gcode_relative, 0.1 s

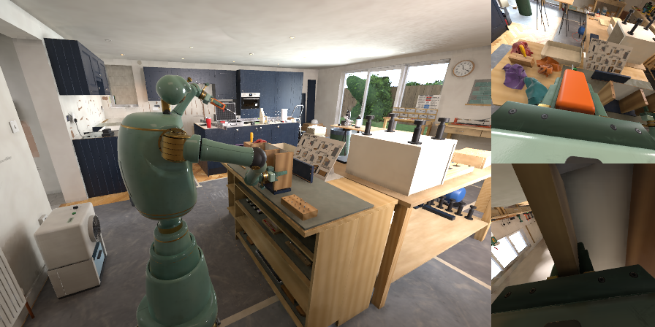R 649 -100 996, 100 -4 1, 4 100 0, 18. L 464 491 1359, 87 0 -49, -2 -100 -2, 42. Base. Camera -33 -1019 1431, 40 86 -32, 90 -43 -1

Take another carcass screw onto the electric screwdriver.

T1 G91 G1 X0.0 Y0.0 Z0.0 A0.0 B0.0 C0.0 S0.0
T2 G91 G1 X0.5 Y-0.1 Z-0.1 A0.0 B0.0 C0.0 S31.8
